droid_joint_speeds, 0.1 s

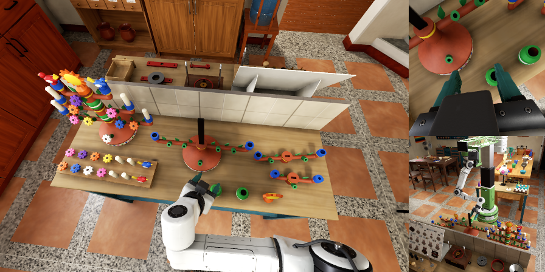R joints 27 34 -131 107 -13 -102 114, 627 250 103, 66 -10 -74, -16 -99 -1, 62. Torso joints 599. Base. Head 20 63. Camera 501 217 719, 43 16 -89, 35 -94 0

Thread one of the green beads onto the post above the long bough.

[0.13, -0.34, -0.11, -0.24, -0.08, -0.26, 0.44, 0.34, -0.003, 0.000, 0.000, 0.00, 0.00, 0.00]
